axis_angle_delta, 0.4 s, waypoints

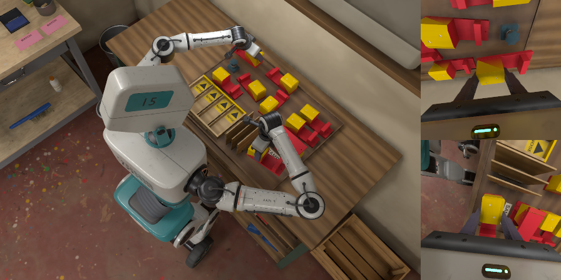R 346 -249 138, 0 1 -100, 100 5 0, 55. L 731 74 129, 50 -5 -87, 9 100 0, 68. Base. Camera -222 -484 1458, 33 29 -90, 64 -77 -2

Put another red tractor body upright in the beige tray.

right position: 1.1 2.9 5.7; rotation: -0.02 0.01 -1.00 15.3; gripper: 4.5
left position: -1.7 3.6 4.8; rotation: 0.01 0.00 1.00 15.7; gripper: 5.9
base: 0.0 0.0 0.0
